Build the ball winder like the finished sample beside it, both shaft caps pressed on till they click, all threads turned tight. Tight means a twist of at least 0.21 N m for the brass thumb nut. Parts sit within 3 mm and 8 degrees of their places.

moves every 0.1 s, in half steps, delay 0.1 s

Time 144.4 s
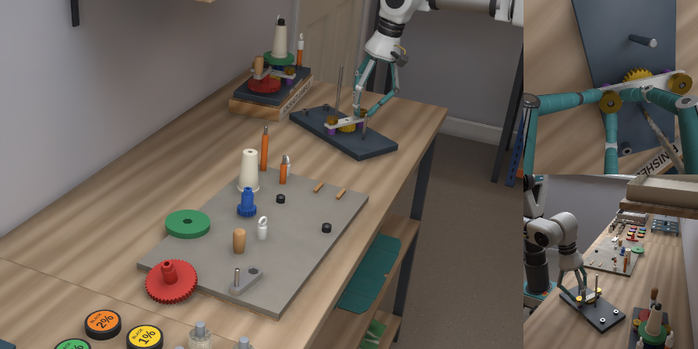C528 R570674658481598502402481506024t500482698i516510699m485509700e661596612

R501498496527362498500t500498500i501500500
R501496496529356496500t500498500i502500500m498501500
R500496498529354496500
R501496496529354496500t500500499
R501498496529354496500t500499500i501501500m497501499
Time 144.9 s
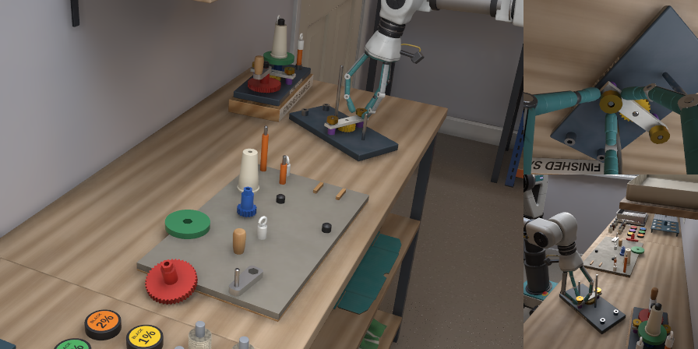C528 R570674658481598502438490422029t500479698i518511699m482511700e662596612

R501498496529354496500t500498501i502501500
R501496496529352496500m498501500e494500501
R501496496529352496500
R500496498529352496500
R501496496529354496500
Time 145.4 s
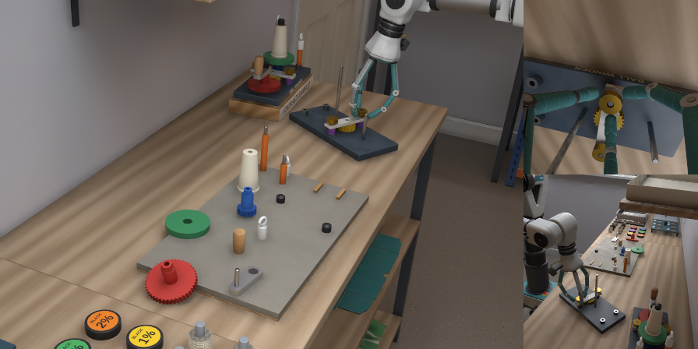C528 R570674658481598502534509406034t500477699i520512699m479512700e662596612

R501496496529354496500
R501496496529354498500
R500496498529354498500
R502498498529354496500e494500501
R500496498529354496500t500499500
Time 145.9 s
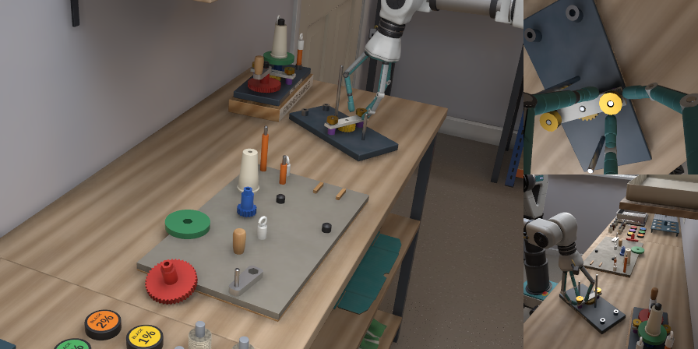C528 R570674658481598502596519481034t500477699i520512699m479512700e662597612

R501496496529354496500
R501496496529352496500
R503498496529352496500
R503496496529352496500
R501496496529354496500
